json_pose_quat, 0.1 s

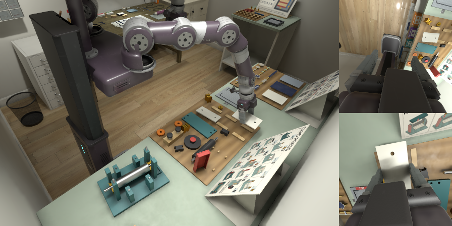R 482 -527 946, 9 -29 -95, -100 -2 -8, 73. L 412 -43 1231, 0 0 -100, 0 -100 0, 94. Base. Camera -363 -768 1679, 53 50 -69, 72 -70 5
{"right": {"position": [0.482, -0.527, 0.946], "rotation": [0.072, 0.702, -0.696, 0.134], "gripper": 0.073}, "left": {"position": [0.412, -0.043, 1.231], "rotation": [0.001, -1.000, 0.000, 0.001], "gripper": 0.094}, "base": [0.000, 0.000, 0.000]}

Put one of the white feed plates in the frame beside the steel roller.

{"right": {"position": [0.490, -0.544, 0.954], "rotation": [0.086, 0.692, -0.694, 0.181], "gripper": 0.067}}
